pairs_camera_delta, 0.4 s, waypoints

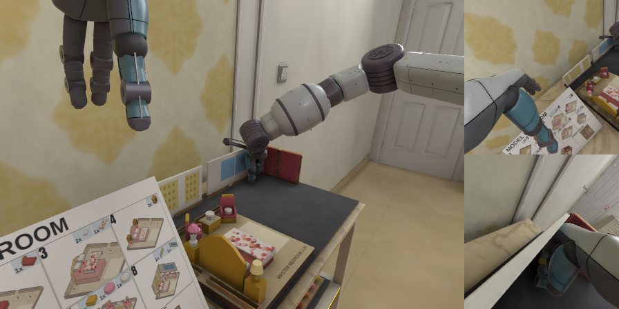R 87 97 1150, -3 92 39, 35 -35 87, 5, tips 24 39 133, 27 74 135, 9 54 83. L -136 -59 325, -5 94 34, 65 28 -70, 119, tips 22 14 152, 30 -130 154, 6 -130 154. Base. Camera 1287, 5 -94 -34

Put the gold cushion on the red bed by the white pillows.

R: position x=+2 y=-58 z=-27 rotation rx=+0.0 ry=+0.9 rz=+0.5 grip=-5 thumb thumb_x=+1 thumb_y=+7 thumb_z=-2 index index_x=+1 index_y=-6 index_z=-3 middle middle_x=+0 middle_y=+1 middle_z=-3 | L: position x=+0 y=+0 z=+0 | base forward=+0 left=+0 turn_left=+0.0
